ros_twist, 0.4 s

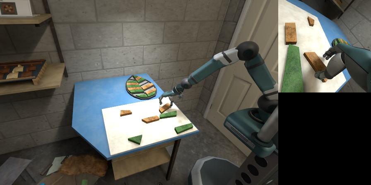R 445 433 50, -3 3 -100, 73 68 0, 61, tips 15 9 124, 21 85 125, 4 85 125. Base. Camera -295 916 711, 79 -28 -54, -32 -95 2

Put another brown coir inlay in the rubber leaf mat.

twist: {linear: {x: -0.002, y: 0.000, z: -0.036}, angular: {x: 0.00, y: -0.02, z: 0.00}}
gripper: {position: 0.061}
thumb: {thumb_x: 0.000, thumb_y: 0.000, thumb_z: 0.000}
index: {index_x: 0.000, index_y: 0.000, index_z: 0.000}
middle: {middle_x: 0.000, middle_y: 0.000, middle_z: 0.000}
cmd_vel: {linear: {x: 0.000, y: 0.000}, angular: {z: 0.000}}
